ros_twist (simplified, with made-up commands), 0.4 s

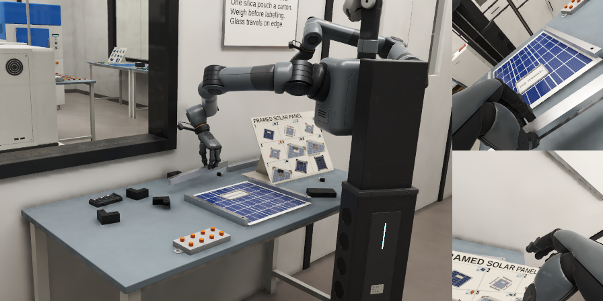R 502 60 427, 0 0 -100, 100 0 0, 96, tips 17 -13 122, 29 106 123, 6 107 125, -18 107 121. L 451 436 83, 1 0 -100, 85 52 1, 13, tips 16 -32 123, 25 -61 125, 6 -61 124, -13 -42 57. Base. Camera -1398 855 620, 94 -25 -24, -25 -97 4

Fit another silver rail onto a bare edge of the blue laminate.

right_twist: {linear: {x: 0.000, y: 0.000, z: 0.000}, angular: {x: 0.00, y: 0.00, z: 0.00}}
right_gripper: {position: 0.096}
right_thumb: {thumb_x: 0.000, thumb_y: 0.000, thumb_z: 0.000}
right_index: {index_x: 0.000, index_y: 0.000, index_z: 0.000}
right_middle: {middle_x: 0.000, middle_y: 0.000, middle_z: 0.000}
right_ring: {ring_x: 0.000, ring_y: 0.000, ring_z: 0.000}
left_twist: {linear: {x: 0.033, y: -0.075, z: 0.040}, angular: {x: 0.01, y: 0.00, z: 1.27}}
left_gripper: {position: 0.000}
left_thumb: {thumb_x: 0.000, thumb_y: 0.000, thumb_z: 0.000}
left_index: {index_x: 0.000, index_y: 0.000, index_z: 0.000}
left_middle: {middle_x: 0.000, middle_y: 0.000, middle_z: 0.000}
left_ring: {ring_x: 0.000, ring_y: 0.000, ring_z: 0.000}
cmd_vel: {linear: {x: 0.000, y: 0.000}, angular: {z: 0.000}}
